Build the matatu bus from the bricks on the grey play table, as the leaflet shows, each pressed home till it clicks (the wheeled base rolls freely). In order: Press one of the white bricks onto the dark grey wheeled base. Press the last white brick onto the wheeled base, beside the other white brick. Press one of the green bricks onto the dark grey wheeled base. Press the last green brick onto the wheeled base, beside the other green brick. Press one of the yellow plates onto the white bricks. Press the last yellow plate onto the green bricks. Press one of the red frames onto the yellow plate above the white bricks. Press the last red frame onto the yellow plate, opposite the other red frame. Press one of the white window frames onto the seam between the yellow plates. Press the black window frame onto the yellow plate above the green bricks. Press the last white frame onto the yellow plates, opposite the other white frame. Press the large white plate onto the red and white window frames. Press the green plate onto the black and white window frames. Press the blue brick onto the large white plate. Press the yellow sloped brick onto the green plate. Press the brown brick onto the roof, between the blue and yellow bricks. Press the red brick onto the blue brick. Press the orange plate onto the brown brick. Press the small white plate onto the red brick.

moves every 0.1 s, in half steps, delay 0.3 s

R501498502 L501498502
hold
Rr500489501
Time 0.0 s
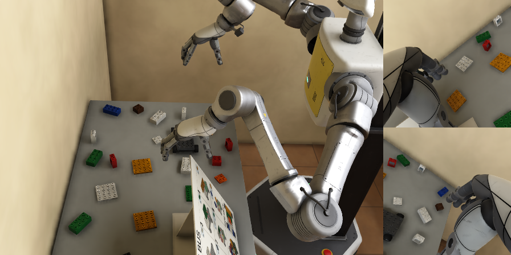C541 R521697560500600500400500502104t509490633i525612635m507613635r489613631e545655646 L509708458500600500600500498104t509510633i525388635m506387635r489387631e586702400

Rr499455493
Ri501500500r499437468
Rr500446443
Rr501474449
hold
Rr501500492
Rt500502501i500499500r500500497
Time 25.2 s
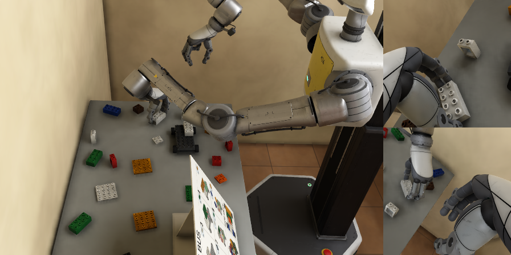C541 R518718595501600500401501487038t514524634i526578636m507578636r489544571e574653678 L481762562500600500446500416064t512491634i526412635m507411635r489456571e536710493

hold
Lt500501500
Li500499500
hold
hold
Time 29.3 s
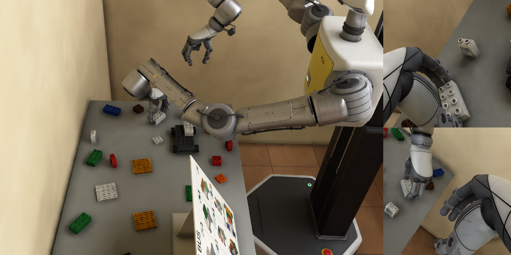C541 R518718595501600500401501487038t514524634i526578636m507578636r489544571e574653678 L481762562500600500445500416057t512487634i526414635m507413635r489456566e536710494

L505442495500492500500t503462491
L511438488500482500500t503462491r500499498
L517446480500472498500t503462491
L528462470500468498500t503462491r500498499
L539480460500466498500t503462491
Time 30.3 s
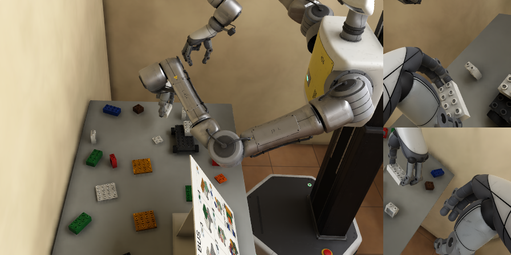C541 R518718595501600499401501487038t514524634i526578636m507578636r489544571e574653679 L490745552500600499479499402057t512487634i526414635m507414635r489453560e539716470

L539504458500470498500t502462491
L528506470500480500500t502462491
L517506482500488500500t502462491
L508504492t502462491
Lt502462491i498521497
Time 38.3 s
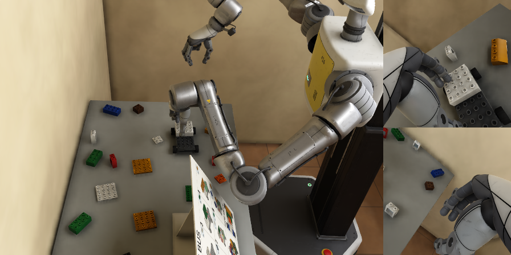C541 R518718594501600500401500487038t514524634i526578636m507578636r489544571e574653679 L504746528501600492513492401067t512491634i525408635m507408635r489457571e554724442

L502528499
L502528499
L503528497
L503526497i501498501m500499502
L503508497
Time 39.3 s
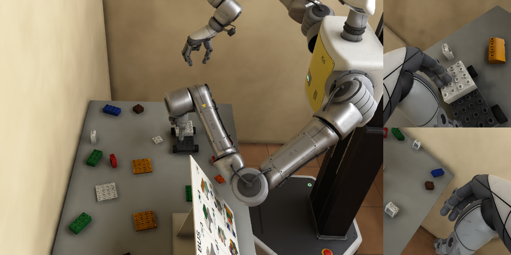C541 R518719594501600500401501487038t514524634i526578636m507578636r489544571e574653678 L504749528507600495511494401067t512491634i526408636m507407635r489457571e554725442

hold
hold
L505486495500498500500
L513468489500496502500
L520448478501494502500e502488482
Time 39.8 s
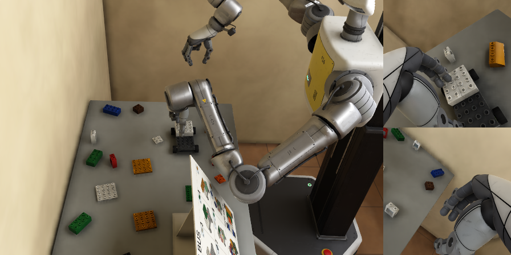C541 R518718594501600500401501487038t514524634i526578636m507578636r489544571e574653679 L504746528507600493511492401067t512491634i526408636m507408635r489457571e553723442

L526430471501490502500e504482474
L529420466501488502500
L531414465501490502500
L531414465501490502500
L531414465502488500500
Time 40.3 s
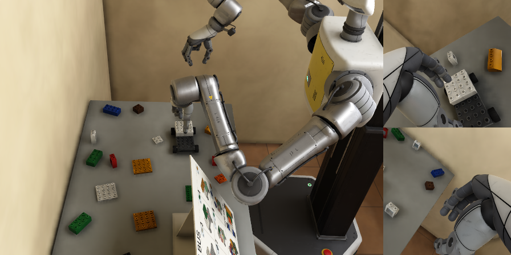C541 R518718594501600500401501487038t514524634i526578636m507578636r489544571e574653679 L508735524505600494517493402067t512491634i525408636m507408635r489457571e554720438

L531412465502488500500
L531412465502490500500
L531412467502490500500
L531412467501488502500e501452478
L531412465501488502500
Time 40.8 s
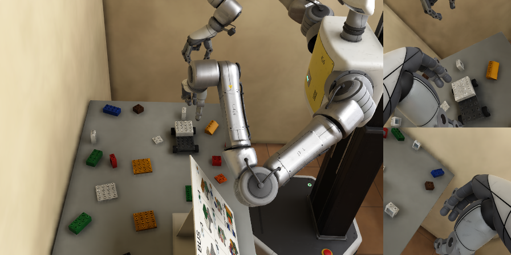C541 R518718594501600500401501487038t514524634i526578636m507578636r489544571e574653679 L516712515503600496527496404067t512491634i525408636m507408635r489457571e555708428

L531412465502488500500
L531416467502490500500
L528424470502490500500
L522440479502492500500
L516460485
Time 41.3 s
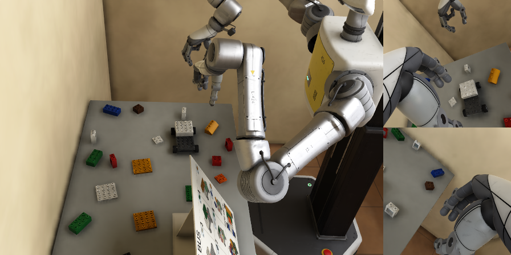C541 R518718594501600500401501487038t514524634i526578636m507578636r489544571e574653679 L524689505501600498538498407067t512491634i525408636m507408635r489457571e556694421

L508480492500498500500
hold
hold
hold
B501502500
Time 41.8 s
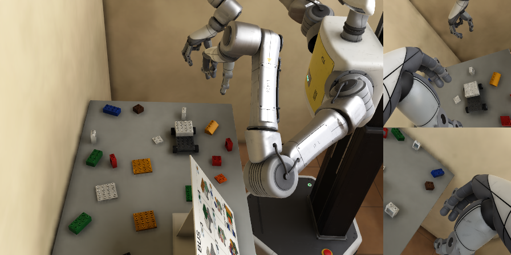C541 R518718594501600500401501487038t514524634i526578636m507578636r489544571e574653678 L529675500500600500543500410067t512491634i525408636m507408635r489457571e558684417

B502508501
B504517501
R501498494502500500500 B507526502
B510535502
B512542503
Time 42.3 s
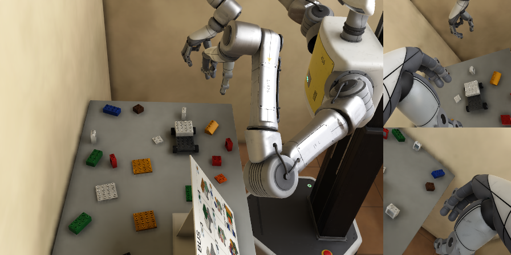C541 R518718594501600499401500487038t514523634i526578636m507578636r489544571e573653677 L528675499500600499543499410067t512491634i525408636m507408635r489457571e558684415

B513549503
B514554504
B516559504
B517563505
B518566505
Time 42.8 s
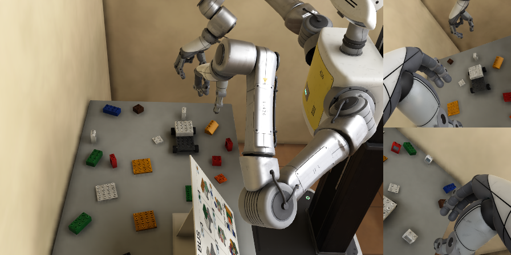C541 R510718569501600500401501486038t514523634i526578636m507578636r489544571e566653656 L522675475500600499544499410067t512491634i525408636m507408635r489457571e554684394

B518567505
B518568505
B517566504
B517563504
B516559504
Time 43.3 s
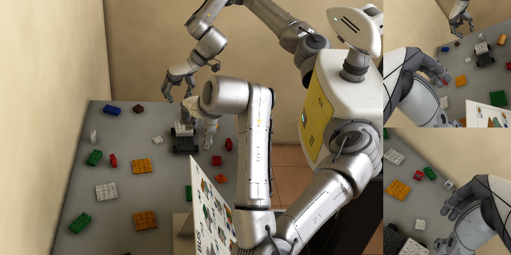C541 R500718531501600500401501484038t514524634i526578636m507578636r489544571e554653621 L513675437500600500546500411067t512491634i525408636m507408635r489457571e546684359

B515555504
B513550504
B511542503
B509534503
B507526502
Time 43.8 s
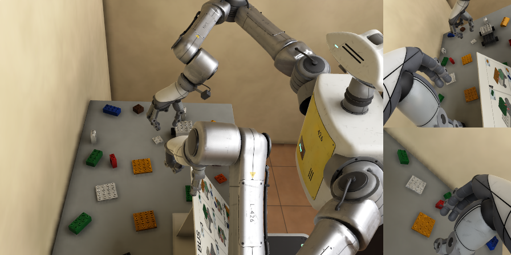C541 R491718496500600500401501483038t514524634i526578636m507578636r489544571e544653586 L506675403500600500547500412067t512491634i525408636m507408635r489457571e540684324

B505517501
B503508500
hold
hold
hold
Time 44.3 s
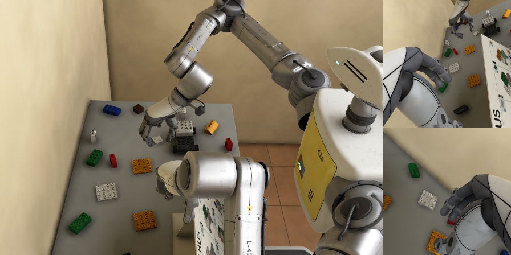C541 R487718480500600501402501482038t514524634i526578636m507578636r489544571e539653568 L503675387500600500548500412067t512491634i525408636m507408635r489457571e537684306

hold
hold
hold
hold
R491504495500504500500t500499500i500501500m500501500
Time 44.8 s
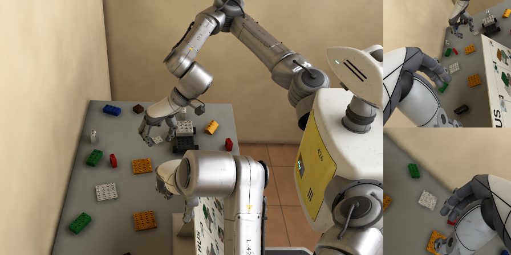C541 R487718481500600500402500482038t514524634i526578636m507578636r489544571e538653567 L502675387500600500548500412067t512491634i525408636m507408635r489457571e536684305

R479512487500508500500t499496500i500504500m500504500
R461524476500514500500t499493500i500507500m500507500
R445530467499518502500
R437536460499522502500
R432538456500524500500t500499500
